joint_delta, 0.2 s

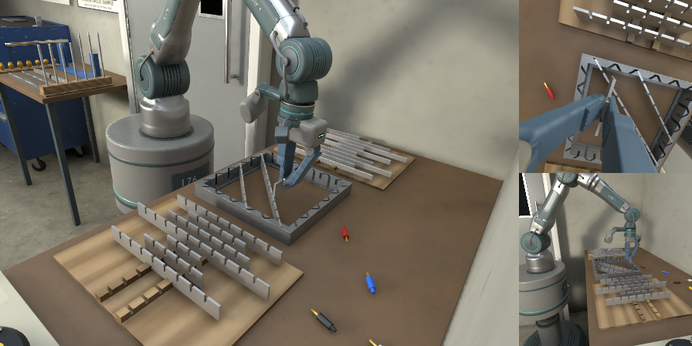R joints 6 28 99 -1 54 -98, 575 -60 916, -2 -1 -100, -100 -4 2, 3. Torso joints 96. Base. Camera 954 -575 1273, -59 66 -47, 72 69 6

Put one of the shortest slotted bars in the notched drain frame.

R451503501507496410497 B500500500
